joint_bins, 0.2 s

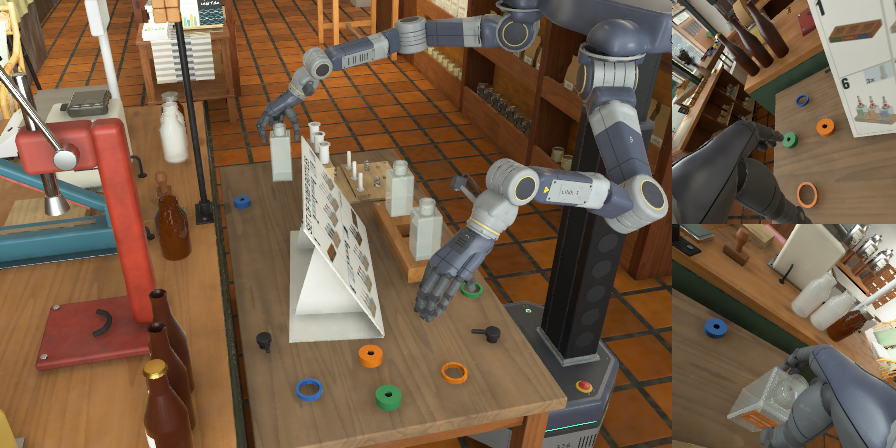R joints 33 81 -91 44 69 -48 27, 725 -319 122, 1 -1 -100, 99 -16 1, 75, tips 15 1 125, 24 92 125, 6 92 126, -10 40 66, -21 39 60. L joints 72 60 -59 76 45 -71 9, 535 521 146, 0 0 -100, -94 -34 0, 96, tips 15 12 123, 21 -106 124, 4 -106 125, -13 -107 122, -28 -104 102. Torso joints 599. Base. Camera 905 1378 861, -17 -84 -52, -98 21 -2

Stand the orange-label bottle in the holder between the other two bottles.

128 128 128 128 128 128 128 153 128 137 128 128 117 128 128 118 128 128 128 128 128 128 128 128 128 128 128 128 128 128 255 128 128 128 128 128 128 128 128 128 128 128 128 128 128 128 128 128 128 128
